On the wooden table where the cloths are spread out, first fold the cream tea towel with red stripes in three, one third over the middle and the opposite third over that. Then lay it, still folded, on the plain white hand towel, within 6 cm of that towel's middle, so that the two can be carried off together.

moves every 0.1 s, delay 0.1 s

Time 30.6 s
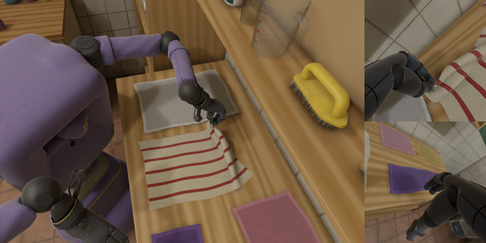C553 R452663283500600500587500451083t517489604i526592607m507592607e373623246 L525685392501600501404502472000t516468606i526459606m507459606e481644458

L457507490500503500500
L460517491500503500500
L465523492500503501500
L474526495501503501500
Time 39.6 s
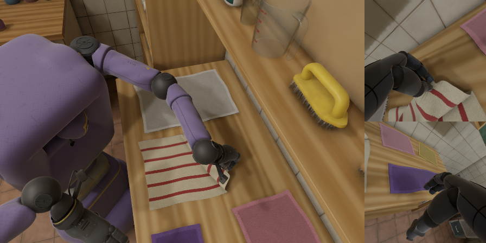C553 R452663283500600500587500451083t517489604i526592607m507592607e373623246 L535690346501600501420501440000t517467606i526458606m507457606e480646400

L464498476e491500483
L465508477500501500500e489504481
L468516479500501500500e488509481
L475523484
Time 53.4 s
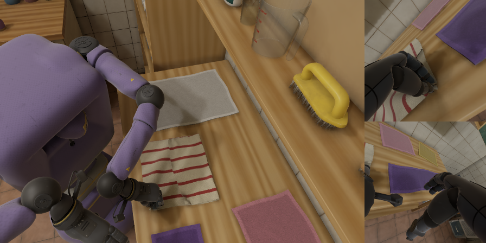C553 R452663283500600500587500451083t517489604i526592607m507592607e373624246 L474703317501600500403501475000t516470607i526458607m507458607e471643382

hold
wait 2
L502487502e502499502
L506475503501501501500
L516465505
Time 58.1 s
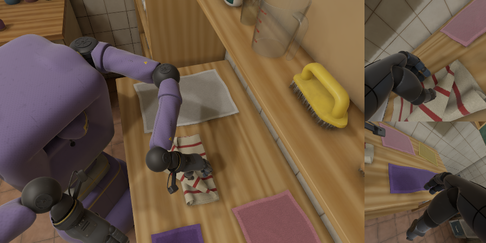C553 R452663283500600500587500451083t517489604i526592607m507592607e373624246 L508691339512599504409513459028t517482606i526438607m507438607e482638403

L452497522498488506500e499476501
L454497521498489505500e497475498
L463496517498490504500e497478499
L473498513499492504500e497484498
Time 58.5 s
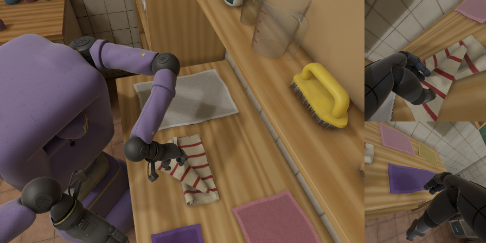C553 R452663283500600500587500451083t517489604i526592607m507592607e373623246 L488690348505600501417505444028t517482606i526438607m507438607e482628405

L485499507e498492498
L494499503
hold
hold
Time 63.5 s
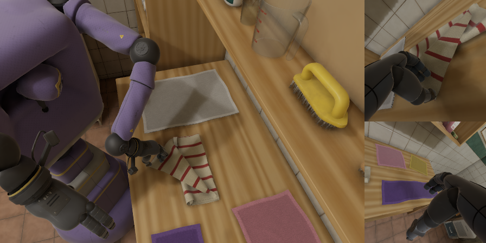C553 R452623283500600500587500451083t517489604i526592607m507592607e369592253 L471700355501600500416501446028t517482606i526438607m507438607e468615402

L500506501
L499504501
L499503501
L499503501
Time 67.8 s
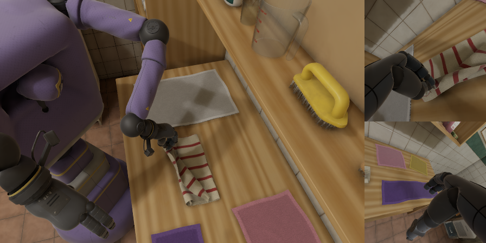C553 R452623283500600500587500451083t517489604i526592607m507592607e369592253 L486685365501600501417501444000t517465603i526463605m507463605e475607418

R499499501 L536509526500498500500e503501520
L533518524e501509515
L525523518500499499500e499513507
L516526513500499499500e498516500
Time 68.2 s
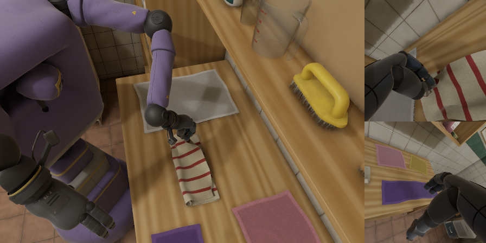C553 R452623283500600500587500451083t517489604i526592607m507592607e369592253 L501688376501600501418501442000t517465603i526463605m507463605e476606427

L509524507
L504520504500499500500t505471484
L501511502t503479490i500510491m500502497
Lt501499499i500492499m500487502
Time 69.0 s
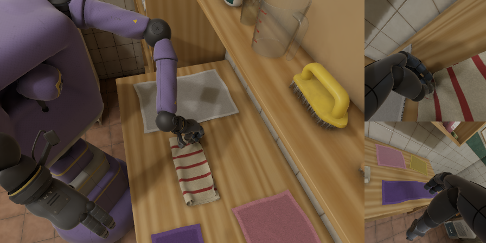C553 R452623283500600500587500451083t517489604i526592607m507592607e369592253 L507700380501600501419501441012t517473605i526445607m507445607e475613427

hold
hold
hold
L501498501500500499500
L505497501504500494500
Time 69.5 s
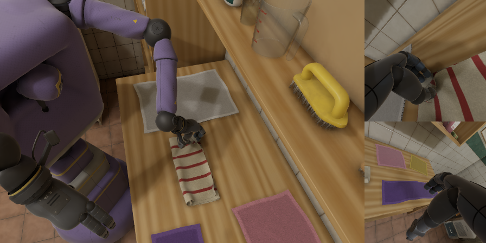C553 R452623283500600500587500451083t517489604i526592607m507592607e369592253 L507700380501600501419502441023t517479605i526440607m507440607e475613427

L510496502508500488500
L514496503508500488500
L517494504506500491500
L516489505504500495500
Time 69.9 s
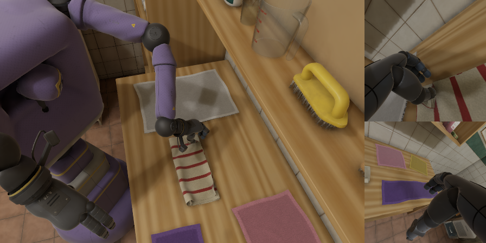C553 R452623283500600500587500451083t517489604i526592607m507592607e369592253 L512699381515598511421518442023t517479605i526440607m507440607e474615422

L513485504
L508482503e503488502
L503483502e503488502
L501488501
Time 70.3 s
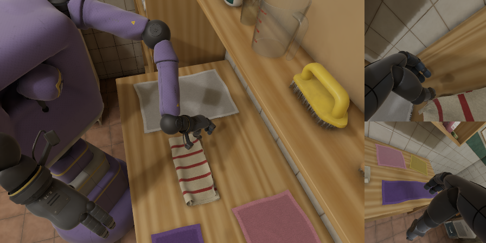C553 R452623283500600500587500451083t517489604i526592607m507592607e369592253 L517693383518598513421522443023t517479605i526440607m507440607e475612422

hold
L499498501
hold
hold
hold
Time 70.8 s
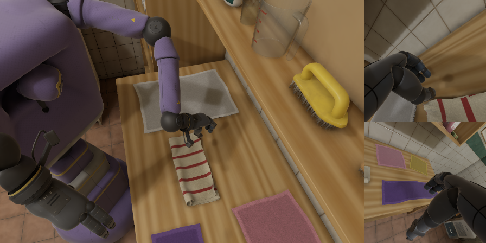C553 R452623283500600500587500451083t517489604i526592607m507592607e369592253 L517691383518598513421522442023t517479605i526440607m507440607e475610423

Le499510504
Le498518509
L499500501e496522512
Le496521509
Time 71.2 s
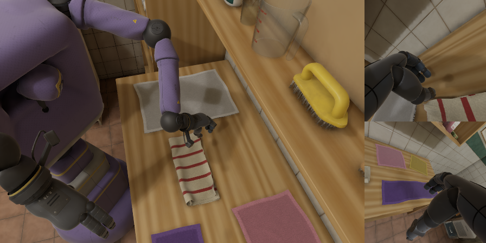C553 R452623283500600500587500451083t517489604i526592607m507592607e369592253 L517691383518598513421522442023t517479605i526440607m507440607e475613425

L498500501e495522509
Le494523509
Le493523507
Le492522505
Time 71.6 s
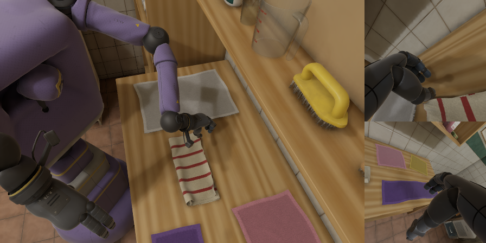C553 R452623283500600500587500451083t517489604i526592607m507592607e369592253 L517692383518598513421522442023t517479605i526440607m507440607e473622430

L499499501500500500500e491521504
Le490521503
L498500501e490521502
L498500500e489521501
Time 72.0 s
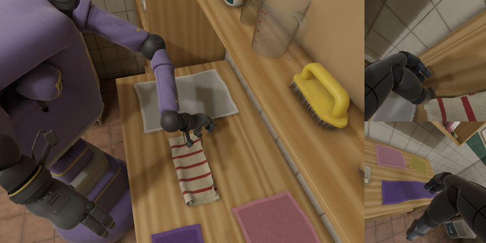C553 R452623283500600500587500451083t517489604i526592607m507592607e369592253 L518691383518598513422522442023t517479605i526440607m507440607e469631433

Le488520499
Le487520498
L498499500e487520497
Le487519497
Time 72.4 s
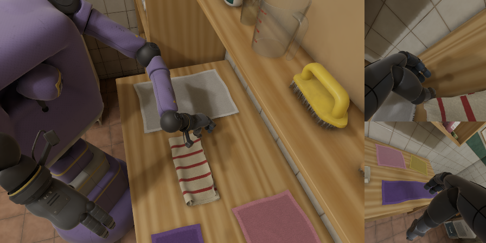C553 R452623283500600500587500451083t517489604i526592607m507592607e369592253 L518691383518598513422522442023t517479605i526440607m507440607e464640433

L499499500500500500500e486518495
Le485518494
Le484517493
L498499500e483516492
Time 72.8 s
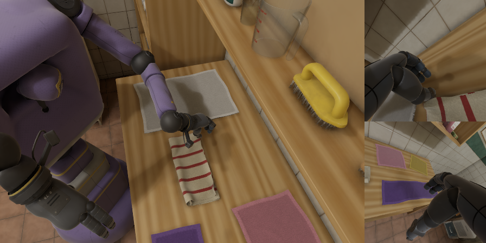C553 R452623283500600500587500451083t517489604i526592607m507592607e369592253 L518691383518598513422522442023t517479605i526440607m507440607e458648432

L498499500500501500500e483516490
Le482515489
Le482514488
L499499500e483512486
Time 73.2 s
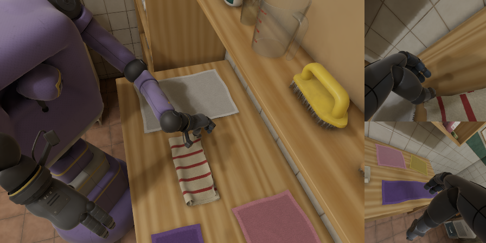C553 R452623283500600500587500451083t517489604i526592607m507592607e369592253 L517691383518598513421522442023t517479605i526440607m507440607e451655429

L497500500500503500500t500506500i500494500m500494500e485511492
L495499499500511501500e491508506
L493498499501520502500
L491497499501527503500
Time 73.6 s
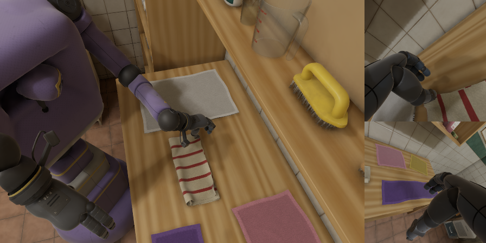C553 R452623283500600500587500451083t517489604i526592607m507592607e369592253 L516691382518598511415521451033t517484605i526435607m507435607e444660427

L489497498501531504500
L489497497501532504500
L490498497501532504500
L490498497501532504500e507490532
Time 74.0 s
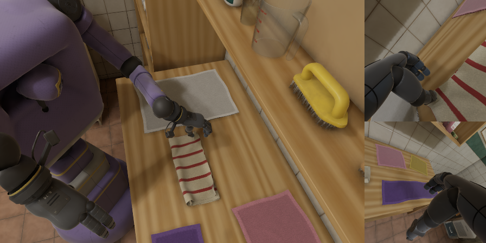C553 R452623283500600500587500451083t517489604i526592607m507592607e369592253 L512691381516599506402516494035t517485605i526434607m507434607e443661441

L489497497501532504500e510487530
L489497497501531504500e510485527
L490497497501532504500
L491496497501532504500
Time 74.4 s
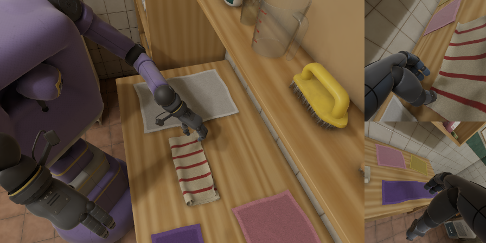C553 R452623283500600500587500451083t517489604i526592607m507592607e369592253 L507690379512599501409510541035t517485605i526434607m507434607e446656454

L490497497501532504500
L489497496501532504500
L489497496501531504500
L490497496501531504500
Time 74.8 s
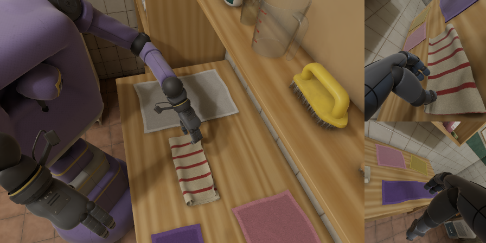C553 R452623283500600500587500451083t517489604i526592607m507592607e369592253 L503690377506600499438505578035t517485605i526434607m507434607e451648461

L491497497501528503500
L492497497500522503500
L494498498500515502500
L496498499500507501500
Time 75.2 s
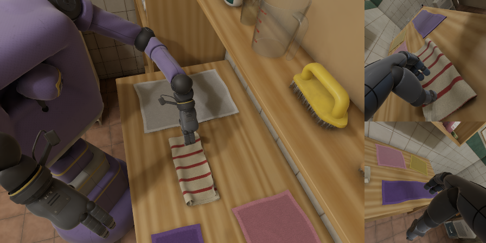C553 R452623283500600500587500451083t517489604i526592607m507592607e369592253 L500689375500600498470502595035t517485605i526434607m507434607e456643461

L498498500500502500500
hold
hold
hold
L498499500e494512494
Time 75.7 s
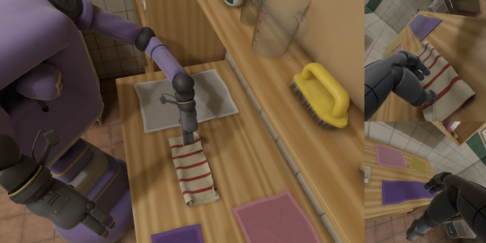C553 R452623283500600500587500451083t517489604i526592607m507592607e369592253 L500689375500600498474502596035t517485605i526434607m507434607e457642461

Le488521489
Le485523486
Le485520485
Le485520483
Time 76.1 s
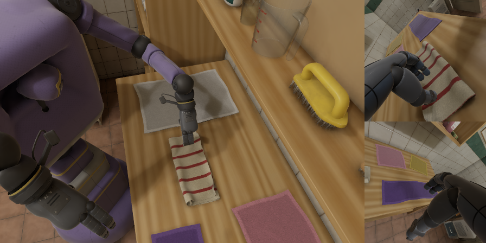C553 R452623283500600500587500451083t517489604i526592607m507592607e369592253 L500689375500600498473502596035t517485605i526434607m507434607e453649458

L498500500e485520481
Le486518480
L499499500500501500500e486517478
L499498500e485515476
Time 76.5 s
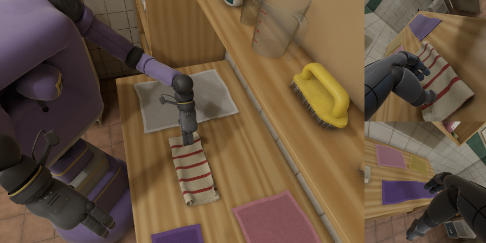C553 R452623283500600500587500451083t517489604i526592607m507592607e369592253 L500689375500600498473502596035t517485605i526434607m507434607e446657451

Le485514475
L498499500e488510478
Le494505487
hold
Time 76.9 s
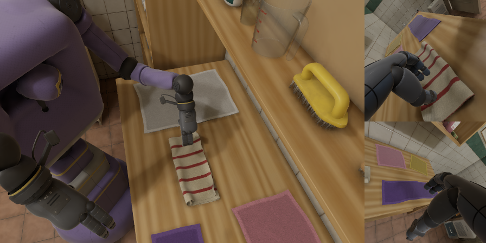C553 R452623283500600500587500451083t517489604i526592607m507592607e369592253 L499689375500600498474502597035t517485605i526434607m507434607e440663441

hold
L500503501
L500512501501499500500
L499519501
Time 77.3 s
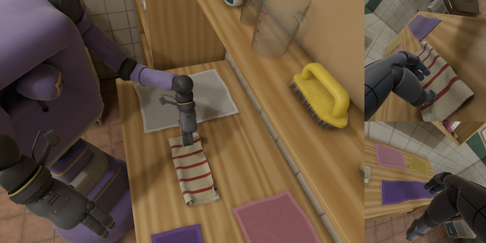C553 R452623283500600500587500451083t517489604i526592607m507592607e369592253 L500690375500600499474502596035t517485605i526434607m507434607e439664440

L499521500
L499520500
L499517500500500500500
L499513501
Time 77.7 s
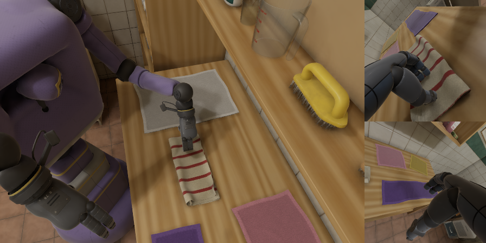C553 R452623283500600500587500451083t517489604i526592607m507592607e369592253 L500700375500600500473500596035t517485605i526434607m507434607e437665440

L499508501
L499505500
L499505501
hold
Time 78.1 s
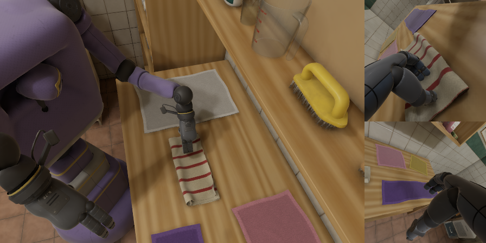C553 R452623283500600500587500451083t517489604i526592607m507592607e369592253 L500702375500600499473501596035t517486605i526435606m507435606e437665440

L499504501
hold
Lt500498500
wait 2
Lt500494500i500504500m500504500
L499503502
Li500505500m500505500
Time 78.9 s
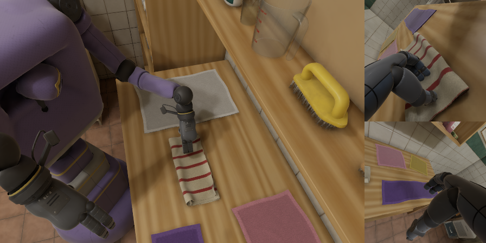C553 R452623283500600500587500451083t517489604i526592607m507592607e369592253 L500702375500600499473501596033t517485605i526437606m507437606e437665440

Lt500495500i500504500m500504500
Li500504500m500504500
Lt500495500i500504500m500504500
Lt500495500i500504500m500504500
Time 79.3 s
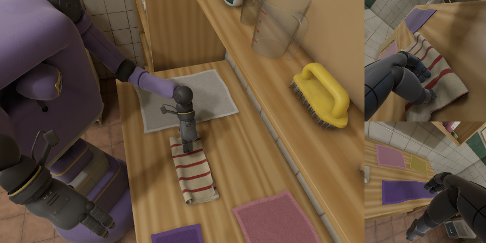C553 R452623283500600500587500451083t517489604i526592607m507592607e369592253 L500702375500600499473501596025t517482606i526441606m507441606e437665440

Lt500495500i500504500m500504500
Lt500494500i500504500m500504500
Lt500494500i500504500m500504500
Lt500494499i500504500m500504500
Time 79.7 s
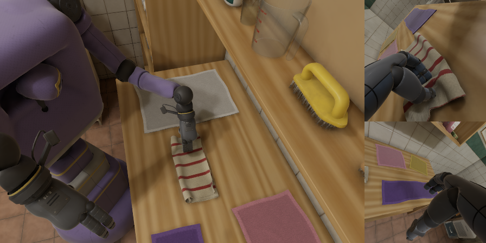C553 R452623283500600500587500451083t517489604i526592607m507592607e369592253 L500702375500600500473500596018t517479606i526446606m507446606e437665440

Lt500493499i500504500m500504500
Li500504500m500504500
Li500504500m500504500
Lt501496500i500504500m500504500
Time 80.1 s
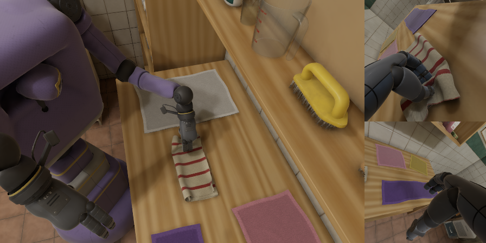C553 R452623283500600500587500451083t517489604i526592607m507592607e369592253 L500702375500600499473501596009t516475605i526450606m507450606e437665440

Lt501495500i500504500m500504500
Li500505500m500505500
L498504502t501494498i500503498m500502499
Lt502479492i500513493m500507496
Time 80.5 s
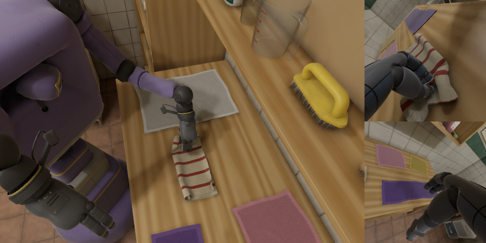C553 R452623283500600500587500451083t517489604i526592607m507592607e369592253 L500702375500600499473501596003t516473606i526454607m507454607e437665440

Lt505467484i500521487m500512494
Lt506464480i500523484m500513493
hold
Lm500513493
hold
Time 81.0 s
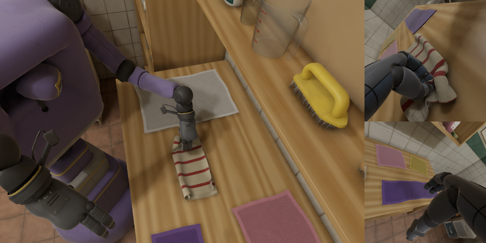C553 R452623283500600500587500451083t517489604i526592607m507592607e369592253 L500702375500600499473501596000t516470605i526455606m507455606e437665440

Lt506465480i500523484
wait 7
L498491502501499498500
L498481504502499496500
L498471506503499494500
L498466506503498493500t506464480
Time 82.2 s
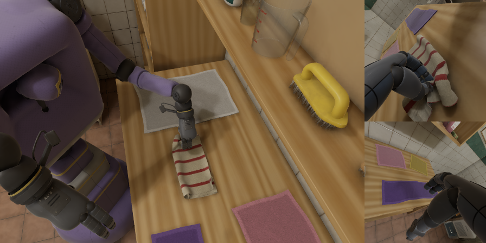C553 R453623283500600500587500451083t517489604i526592607m507592607e369592253 L500699376503600501472500596000t516470605i526456606m507456606e437665441

L498468505502498493500
L498476503501499495500m500513493
L499487502501500498500i500523484
hold
